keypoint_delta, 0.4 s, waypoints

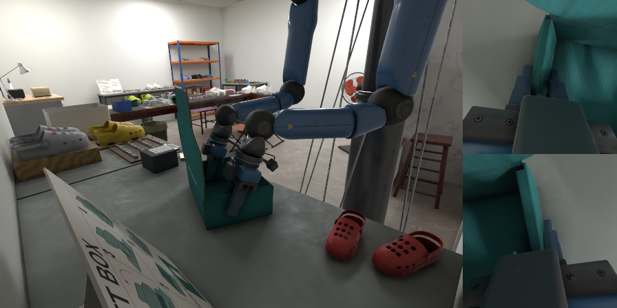R -102 360 768, -35 93 -12, -33 -1 94, 13. L -18 339 529, -37 92 -11, -34 -2 94, 26. Base. Camera 387, -2 34 94, 100 4 0

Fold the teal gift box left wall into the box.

R500506500498499503501500494 L499524500513504468510493477 B500500500
